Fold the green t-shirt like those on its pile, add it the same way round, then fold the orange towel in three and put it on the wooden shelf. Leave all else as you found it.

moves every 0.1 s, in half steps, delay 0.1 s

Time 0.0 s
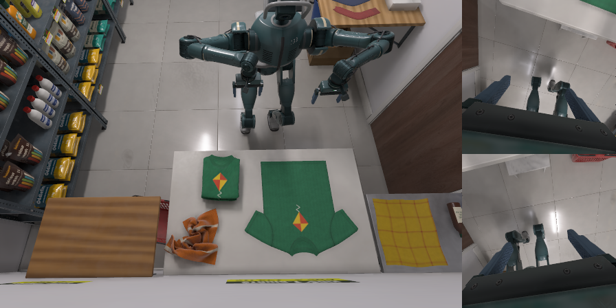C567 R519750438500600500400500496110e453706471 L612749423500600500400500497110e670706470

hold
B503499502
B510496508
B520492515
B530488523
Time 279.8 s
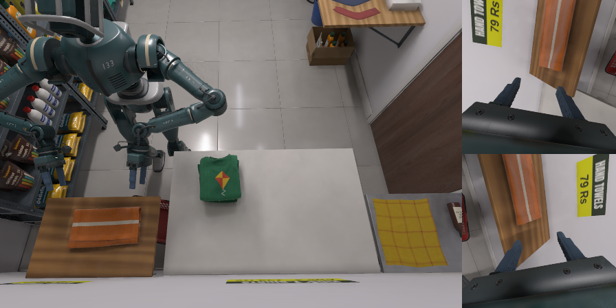C567 R326731320514550415509413451075e249698395 L405731320485550415509587549076e484697389

R506464538507500501500e496478505 L495464540506500499500
R508466539507500501500 L492466539508500498500
R511468540507500501500 L492468539508500498500
R509470536e502488499 L493470536e499474498
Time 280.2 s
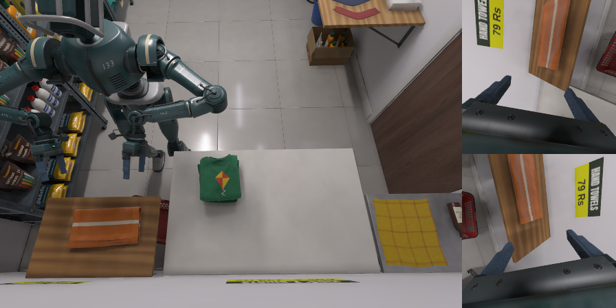C567 R328723329514555417509416446109e248693396 L403723329485554417510584554110e485692390

R506474531504500500500e501484497 L494476533504500500500
R505480525504500500500 L496482525
R504488516503500501500 L497490515503500498500
R502496508 L498494508502500499500
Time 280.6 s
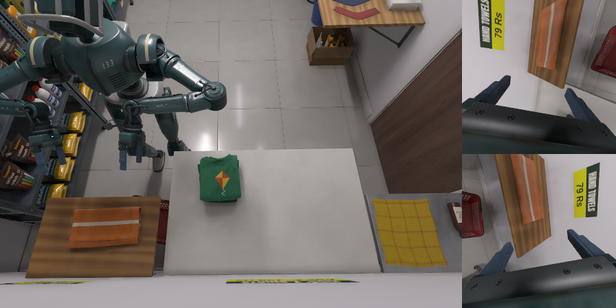C567 R329718336514557419510418444109e248689396 L402719335486557419510582556110e485687389

hold
hold
hold
hold
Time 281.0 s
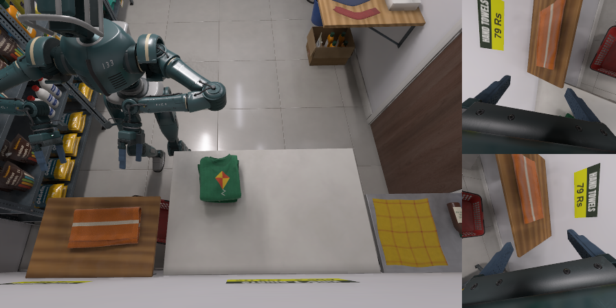C567 R329718336514557419510418444109e248689396 L402718336486557419511582556110e484687389

hold
hold
hold
hold
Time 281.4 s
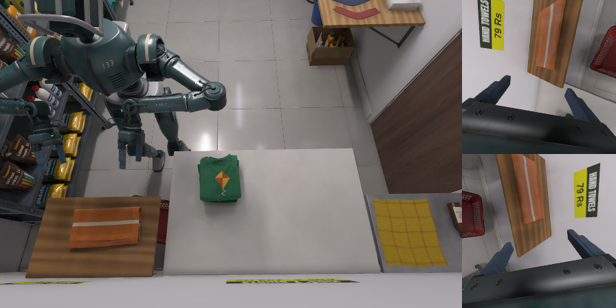C567 R329718336514557419510418444109e248689396 L402718336486557419511582556110e484687389

hold
hold
hold
hold
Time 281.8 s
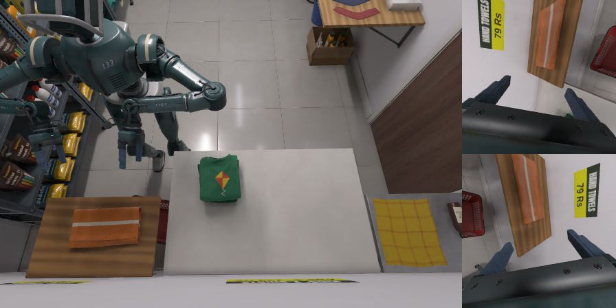C567 R329718336514557419510418444109e248689396 L402718336486557419511582556110e484687389

done
